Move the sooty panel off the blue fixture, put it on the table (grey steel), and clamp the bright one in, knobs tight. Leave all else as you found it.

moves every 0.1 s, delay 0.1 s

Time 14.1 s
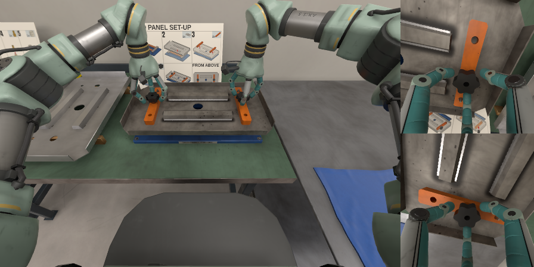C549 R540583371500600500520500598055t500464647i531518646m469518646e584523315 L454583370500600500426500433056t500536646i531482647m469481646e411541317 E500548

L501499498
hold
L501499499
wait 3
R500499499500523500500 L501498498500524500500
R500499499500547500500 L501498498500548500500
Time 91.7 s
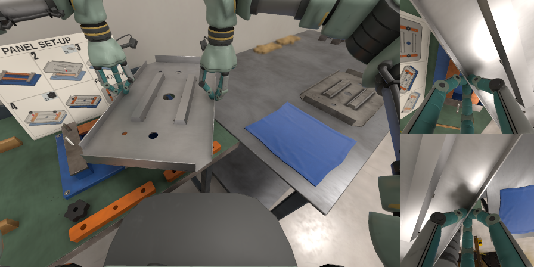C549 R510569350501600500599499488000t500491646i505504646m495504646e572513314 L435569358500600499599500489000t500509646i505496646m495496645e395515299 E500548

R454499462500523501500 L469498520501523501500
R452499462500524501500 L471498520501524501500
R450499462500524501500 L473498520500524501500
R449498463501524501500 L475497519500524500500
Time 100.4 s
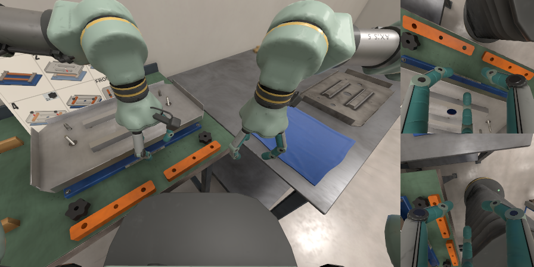C549 R531578307500600500501500400062t500461647i534520646m466520646e601526308 L468577310499600500500500400061t500539647i533481647m466480647e399513302 E500548

hold
R500499499
L500499499
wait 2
B500499503
B500497511
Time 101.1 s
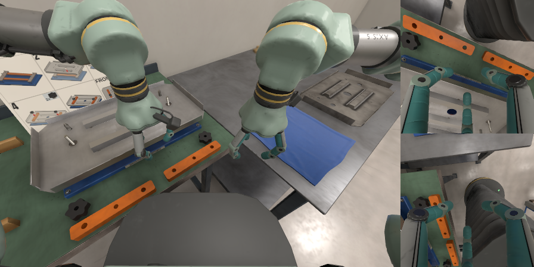C549 R531578307500600500501500400062t500461647i534520646m466520646e601526308 L468577311499600500500500400061t500539647i533481647m466480647e399513302 E500548

B500494524
B500491538
B500488551
B501486560
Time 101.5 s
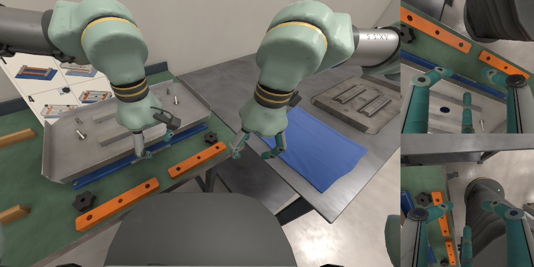C549 R531578307500600500501500400062t500461647i534520646m466520646e602526307 L468577311499600500500500400061t500539647i533481647m466480647e400513304 E500548

B501484568
B501482574
B501481578
B501481579
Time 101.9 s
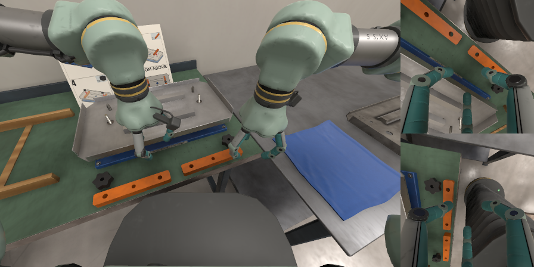C549 R531578307500600500501500400062t500461647i534520646m466520646e602526306 L468577311499600500500500400061t500539647i533481647m466480647e401513305 E500548

B501482577
B500483573
B500484567
B500486558
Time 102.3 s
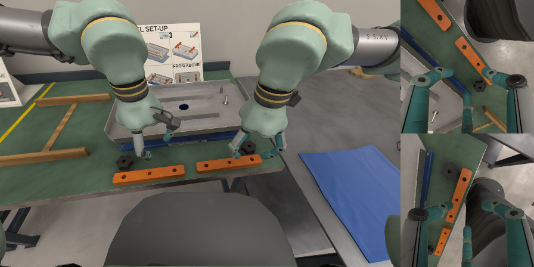C549 R531578307500600500501500400062t500461647i534520646m466520646e602526306 L468577311499600500500500400061t500539647i533481647m466480647e400513304 E500548

B501489548
B501492536
B500495523
B500497510
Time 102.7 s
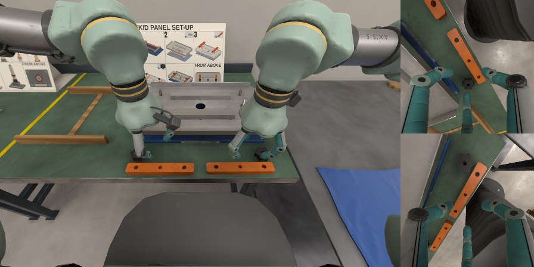C549 R531578307500600500501500400062t500461647i534520646m466520646e601526308 L468577311499600500500500400061t500539647i533481647m466480647e399513303 E500548

hold
hold
hold
hold
R500507498 L501507500
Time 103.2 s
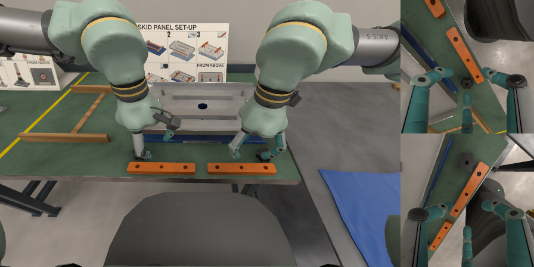C549 R531578307500600500501500400062t500461647i534520646m466520646e601526308 L468577311499600500500500400061t500539647i533481647m466480647e399513302 E500548

R501515497500501500500 L503515500500501500500
R502528496 L504528501
R502536497500502500500 L504537501500501499500
R502541497 L503542501500501499500
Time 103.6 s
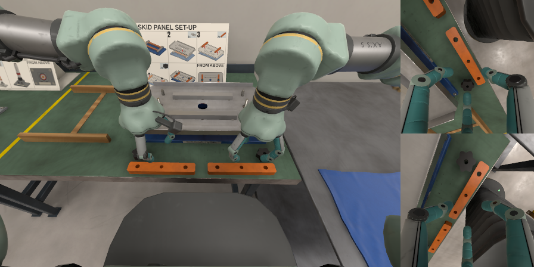C549 R531582307500600500500500400062t500461647i534520646m466520646e601528309 L469581311499600500499500400061t500539647i533481647m466480647e400515304 E500548

R501541498 L502542500
R500536498 L501536499
R500528498 L500528498
R500517498 L500518498
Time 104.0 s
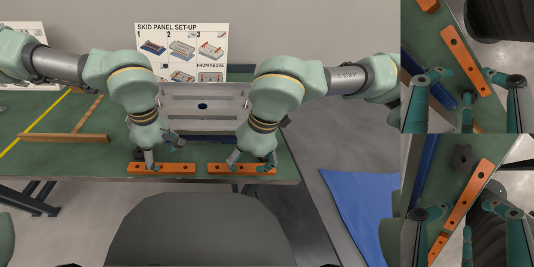C549 R532593307500600500499500400062t500461647i534520646m466520646e601537311 L470593311500600500498500400061t500539647i533481647m466480647e401523308 E500548

hold
hold
R500500499
hold
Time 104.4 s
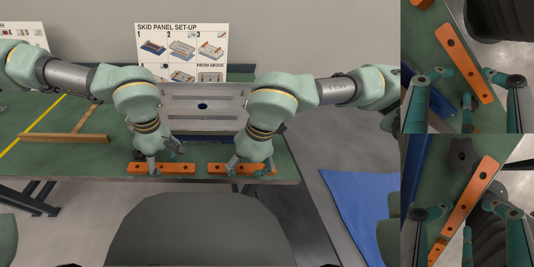C549 R532599306500600500499500400062t500461647i534520646m466520646e601540311 L470599311500600500498500400061t500539647i533481647m466480647e401526309 E500548

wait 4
L499498499
hold
hold
L500499499
hold
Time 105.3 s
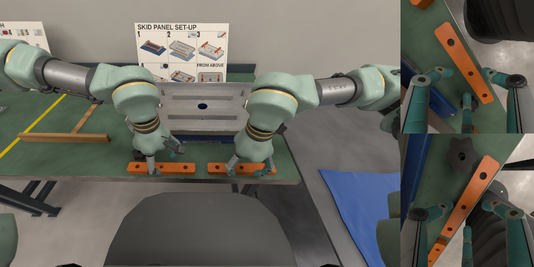C549 R532599306500600500499500400062t500461647i534520646m466520646e601540311 L469599311500600500498500400061t500539647i533481647m466480647e401526309 E500548

hold
R500503499 L500503499
R499507499 L500507499
R499513499 L500513499
R499517499 L501517499
R500517499 L501517499
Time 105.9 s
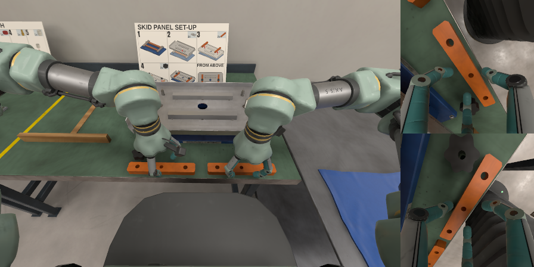C549 R532602307500600500499500400062t500461647i534520646m466520646e601541312 L469602311500600500498500400061t500539647i533481647m466480647e401528309 E500548

R500515499500499500500 L500515499
hold
hold
R500501498500500500500 L500501499
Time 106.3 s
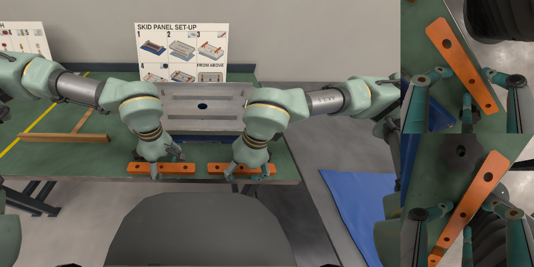C549 R532606306500600500500500400062t500461647i534520646m466520646e601545312 L469606311500600500498500400061t500539647i533481647m466480647e401531310 E500548

Rt500505500i497498500m503498500 Lt500495500i496502500m504502500
R500499499t500513500i490494500m510494500 Lt500487500i489506500m511506500
Rt500513500i490494500m510494500 Lt500487500i489506500m511506500
Rt500513500i490494500m510494500 Lt500487500i489507500m511507500
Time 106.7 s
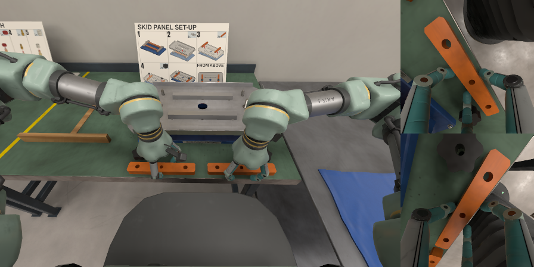C549 R532607306500600500500500400049t500468647i529517647m471517647e601545312 L469607311500600500498500400048t500532647i528484647m472483647e401531311 E500548

Rt500502499i495497500m502499500 Lt500495498i494504498m505504498
Rt500512494i488492494m512492494 L500499499t500484493i482512491m517511491
Rt500522489i477484486m524484486 Lt500474486i472519481m527518482
Rt500530484i470480479m531480479 Lt500471484i472520479m528520480
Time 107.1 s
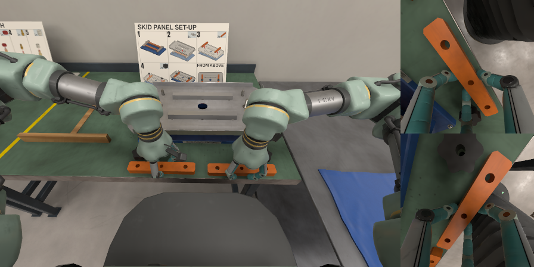C549 R532607306500600500500500400038t500472647i521515646m478515646e601545312 L469607311500600500498500400034t500528647i518486645m481486645e401531311 E500548

Rt500529485i474481482m526481482 Lt500467483i479521484m521520485
Rt500530485i480482486m519482486 Lt500469485i483518486m517518487
Ri488482490m511482490 Li485518488m514518488
Li485518487
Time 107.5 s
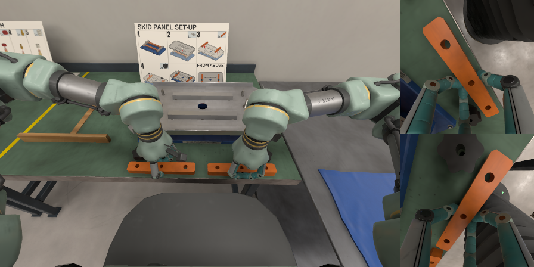C549 R532607306500600500500500400023t500472647i506514640m494514640e601545312 L469607311500600500498500400023t500528647i506487640m493487640e401531310 E500548

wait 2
Ri490481490m511481490
hold
R499498499
Ri490480489m510480489
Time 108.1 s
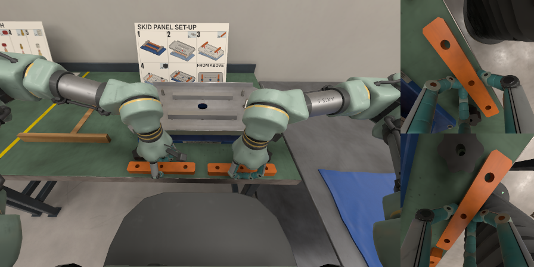C549 R532607306500600500500500400022t500472647i507514640m494514640e601545312 L469607311500600500498500400023t500528647i506487641m493487641e401531311 E500548

hold
Li486519486m514519487
hold
Ri491479489m509479489
hold
R500496499 L500496499
R500488499 L500488499
R500476499 L500476499
R500460499i492479490m508479490 L500460498
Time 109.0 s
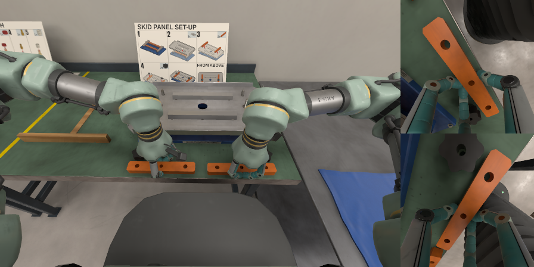C549 R532606306500600500500500400022t500472647i507513640m494513640e601545312 L469606311500600500498500400022t500528647i506487641m493487641e401531310 E500548

R500445498 L500445498
R500436498 L500436498
R500434500500499500500 L500434500500499500500
R502442510500492500500t500531484i493479490m507479490 L498443509500492500500
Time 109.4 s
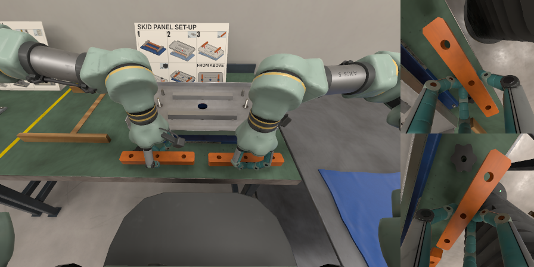C549 R532590306500600500500500400022t500472647i507513641m494513640e601536311 L469590311500600500498500400022t500528647i506487641m493487641e400522307 E500548

R505454523500483500500 L496454521500483500500i486520486
R510470540500471500500 L492470538500471499500
R513483554500462501500 L490482551500461499500
R515491563501455501500m506478490 L487491559500455498500
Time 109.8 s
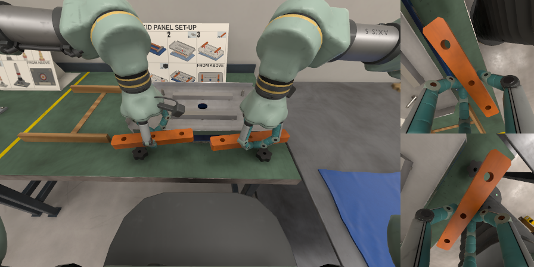C549 R533576314500600500519500402022t500472647i507513641m494513640e602525308 L468576319501600500518500402022t500529647i506487641m494487641e400514303 E500548

R516494567501452502500 L486495562499452498500i485518487m515518487
R517495567502451502500i494478491m505478491 L486496563500452498500
R517495567502451502500 L486495563499452499500
R517496567503451502500 L486495563499451499500
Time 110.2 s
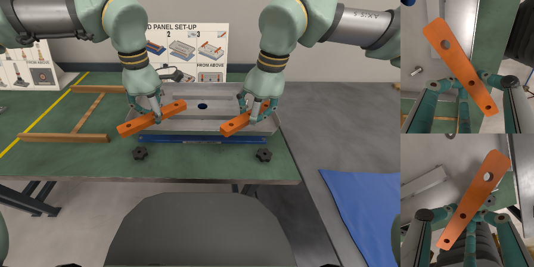C549 R538575335498600499564501423022t500471647i507513641m494513640e603522306 L464575338503600500564498423022t500528647i506487641m494487641e400516304 E500548

R517496567503451502500 L486495563499451499500
R516496567503451501500 L486496563499451499500
R516497565503452501500 L487497561499453499500
R513502555503459501500t500532484i496478491m504478491 L489503551500461499500
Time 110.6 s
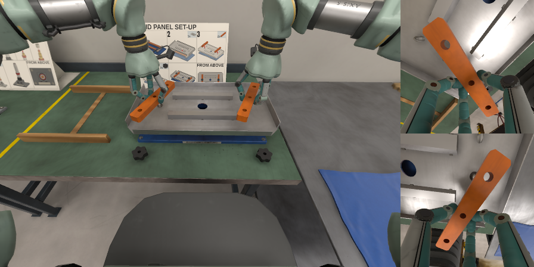C549 R543574356496600499594503465022t500471647i507512641m494513640e598521308 L460574358504600499594496466022t500528647i506487641m494487641e406517308 E500548

R510509541503469501500 L492509538500470499500
R506514524503481501500 L495513522500482499500
R503515511502490500500 L497514510
R501510503 L499510503501496500500
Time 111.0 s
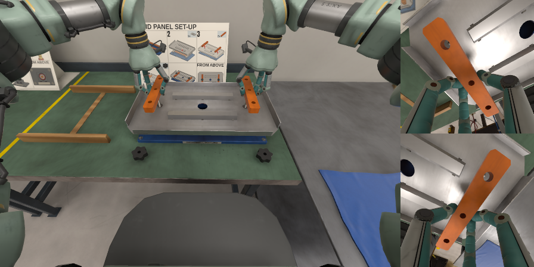C549 R546578369495600499600505497022t500471647i507512641m494512640e591522312 L457578370505600499600495497022t500528647i506487641m494487641e413521312 E500548

R500505499
Ri497478492m503478492
L500498498
hold
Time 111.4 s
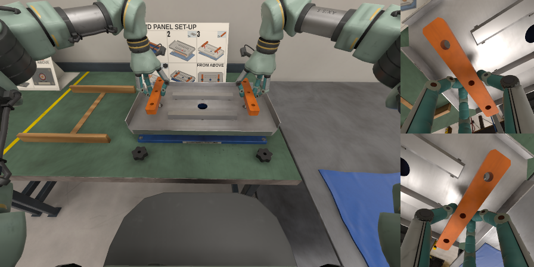C549 R546580370495600500600505499022t500471647i507512641m494512641e590524313 L457580371505600500600495499022t500528647i506487641m494487641e413523313 E500548

hold
hold
Rt500533483i498477492m502477492
hold
R500498498 L500497497
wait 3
Ri499477492m501477492
hold
hold
R500498498 L499499498
R500499498500500501500 L500500499
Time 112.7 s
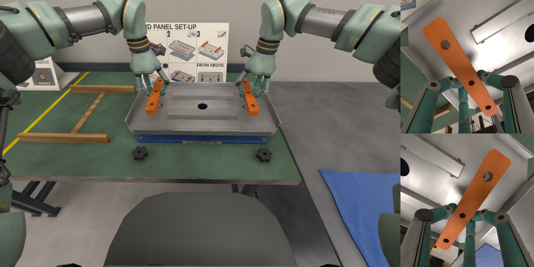C549 R546580370495600500600505499022t500470647i507512641m493512641e591524313 L457580371505600500600495499022t500528647i506487641m494487641e412523313 E500548

R501501497 L500502499
R501502497501500501500 L500504499499501500500
R501504497501500501500 L500506498
R501505498 L500507498
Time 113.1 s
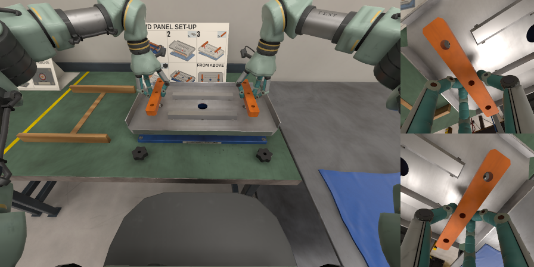C549 R546581370494600500600506499022t500470647i507512641m493512641e591524312 L457581371505600500600495499022t500528647i506487641m494487641e412523313 E500548

R500506498 L500506498
R500504498 L500504498
R500502498 L500502498
hold
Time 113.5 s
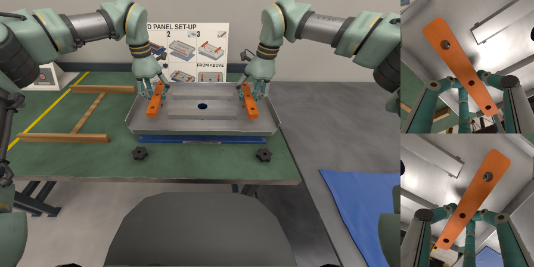C549 R546584370494600500600506499022t500470647i507512641m493512641e592526312 L457584371505600499600495498022t500528647i506487641m494487641e412525313 E500548

hold
hold
R500501499 L499501499
R500505499 L499505499
R500512499 L499511499i485519486m515518486
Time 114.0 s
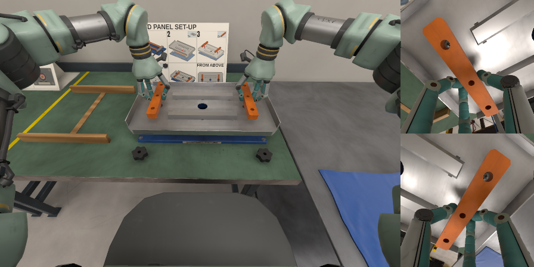C549 R546584370494600501600506499022t500470647i507512641m493512641e593526312 L457584371505600499600495498022t500528647i506487641m494487641e412525314 E500548

R500516498 L500516498
R500516498 L500516498
R500513498 L500514498
R499507498
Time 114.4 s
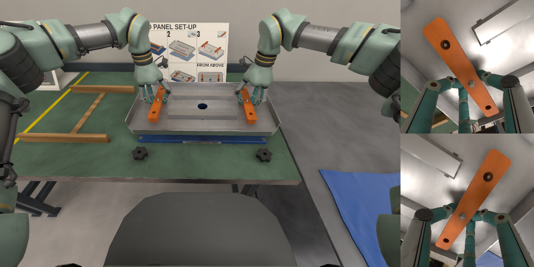C549 R546590370494600500600506499022t500470647i507512641m493512641e593529313 L457590371505600499600495498022t500528647i506487641m494487641e412528314 E500548

R499503498
hold
L500499498
hold
Ri500477493m501478493
R500500498t500526488i498484495m502484495 L500500498t500476490i487512490m512514490
Rt500509497i499496499m501496499 Lt500492497i496505497m504505497
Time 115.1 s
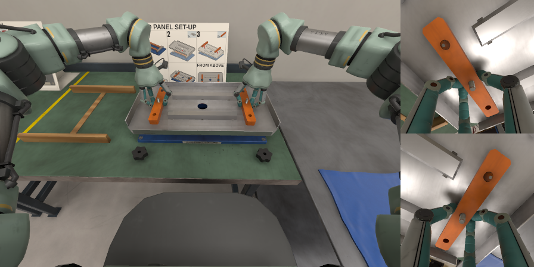C549 R546591370494600501600506499022t500470647i507512641m493512641e593530313 L457591371505600499600495498023t500528647i506487641m494487641e411529315 E500548

Rt500499500i501500500m499500500 Lt500501500i501500500m499500500
Rt500498500i502501500m498501500 Lt500502500i502499500m498499500
Rt500497500i503501500m497501500 Lt500503500i503499500m497499500
Rt500497500i504502501m496502501 Lt500503500i504498501m496498501
Rt500495500i515505504m485505504 L500499499t500506500i515495504m485495504
Ri517503505m482503505 Lt500506500i520497505m482497505
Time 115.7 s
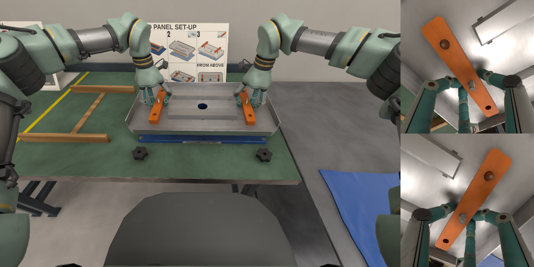C549 R546592370494600500600506499028t500466647i510514641m491514641e594531314 L457592371505600499600495498029t500532647i509485641m491485641e411530315 E500548

Lt500505500i516499504m485499504
Rt500501500i509501503m491501503 Lt500501500i510499503m491499503
R500498499t500500499i511503502m489503502 L500498499t500501500i511498502m489499502
R500491500500500499500i512503502m489503502 L500491499t500499500i511498502m489498502
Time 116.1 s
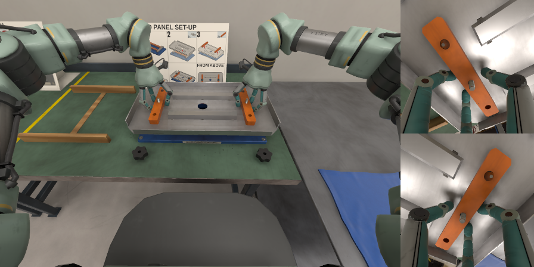C549 R546591370494600501600506499048t500463647i524516645m476516645e593531314 L457591371505600499600495498049t500538647i525483645m475483646e411530315 E500548

R500481499500500498500i511503502m488503502 L500481499500500502500i511498501m489498501
R500466498500501497500i506502500m493502501 L500466498501499503500m495499500
R500455494500502496500i499500500m500501500 L500454494501499504500i499500500m501500500
R502457481500507496500i497499499m503500499 L498456481501495504500i497500500m503500500
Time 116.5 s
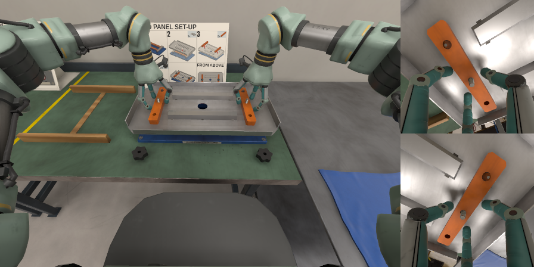C549 R546587370495600500600505499063t500463646i536519647m464519647e592528313 L457587371504600499600496498063t500537647i536481647m464481647e412527314 E500548

R503467465499514497500m504499499 L495466466500490503500i496500500
R506481447499522498500i498500500 L492482449500485502500
R508492434499527499500 L490492437500481501500
R509499425500531500500i499500500 L489499429500479500500
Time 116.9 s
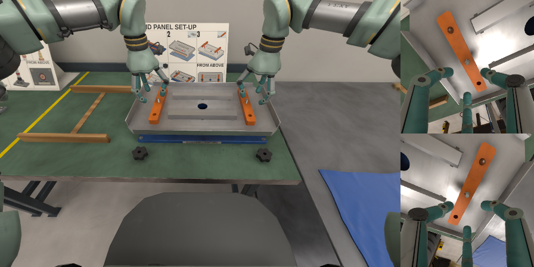C549 R547576362499600500599501487059t500462646i533518647m467519646e595520309 L456576363500600500600500507059t500537647i533481647m467481647e409519310 E500548

R510501422500532500500 L488501425500478500500
R510502421500533500500 L488502424499477500500
R509504422499532500500 L488504425499477500500
R508510430499529500500 L490510434499480500500
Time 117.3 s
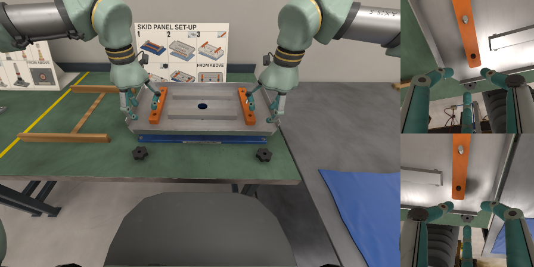C549 R550576339500600501589501455059t500462646i532519647m468518646e610521300 L452576342500600501596500529059t500537647i532481647m467481647e394519301 E500548

R507519442499524500500 L491519445499483499500
R505533462499516500500 L494533464
R502544479 L497544480499494500500
R500545491 L499545492
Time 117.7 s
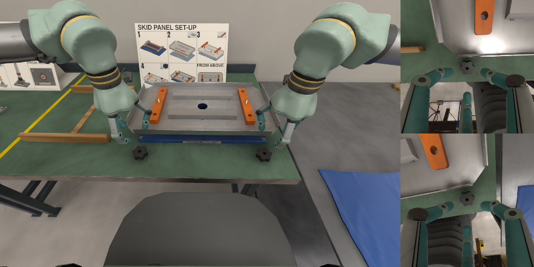C548 R553581320500600501574501432059t500463646i532519647m468518646e618526295 L450581324500600501588500547059t500537647i532481647m467481647e385523296 E500548

R500538496499501501500 L500539496
R500524498 L500524498
R500512498
hold
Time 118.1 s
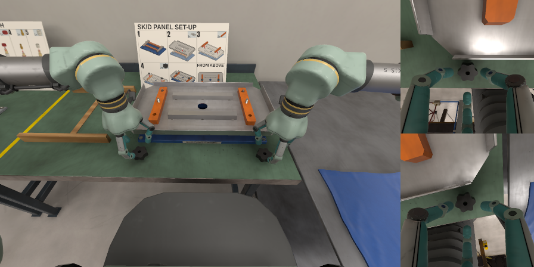C549 R553593318500600500572500430059t500462646i532519647m468518646e620533295 L449593322499600500587500549059t500537647i532481647m467481647e384530297 E500548

hold
L500500499
hold
hold
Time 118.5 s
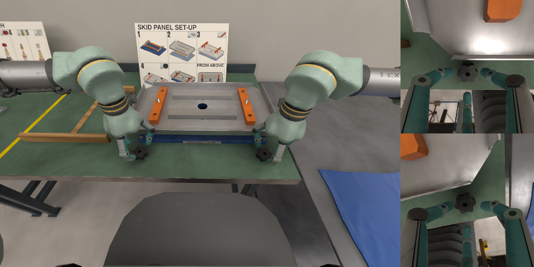C549 R553595318499600500572501430059t500462646i532519647m468518646e620534296 L449595322500600500587500549059t500537647i532481647m467481647e384531297 E500548

hold
L500499499
R500499500 L500499500
hold
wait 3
